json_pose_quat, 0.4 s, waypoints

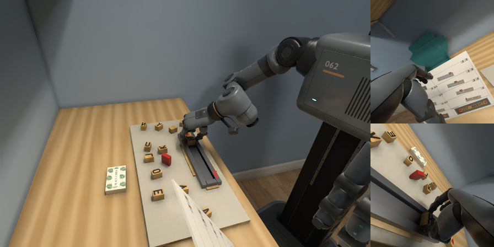R 436 -293 48, -7 -33 -94, 88 -46 9, 14, tips 16 25 123, 25 67 125, 6 45 64, -14 43 56. L 558 211 340, 0 0 -100, -100 0 0, 96, tips 17 13 122, 29 -106 123, 6 -107 125, -18 -107 121. Base. Camera 794 233 509, -45 -72 -53, -86 51 4
{"right": {"position": [0.436, -0.293, 0.048], "rotation": [0.125, 0.846, 0.504, -0.119], "gripper": 0.014, "thumb": [0.016, 0.025, 0.123], "index": [0.025, 0.067, 0.125], "middle": [0.006, 0.045, 0.064], "ring": [-0.014, 0.043, 0.056]}, "left": {"position": [0.558, 0.211, 0.340], "rotation": [0.000, 0.707, -0.707, 0.000], "gripper": 0.096, "thumb": [0.017, 0.013, 0.122], "index": [0.029, -0.106, 0.123], "middle": [0.006, -0.107, 0.125], "ring": [-0.018, -0.107, 0.121]}, "base": [0.000, 0.000, 0.000]}

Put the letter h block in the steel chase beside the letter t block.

{"right": {"position": [0.436, -0.293, 0.047], "gripper": 0.019, "thumb": [0.016, 0.022, 0.123], "index": [0.025, 0.069, 0.125], "middle": [0.006, 0.045, 0.063], "ring": [-0.013, 0.043, 0.056]}, "left": {"position": [0.559, 0.211, 0.340]}}
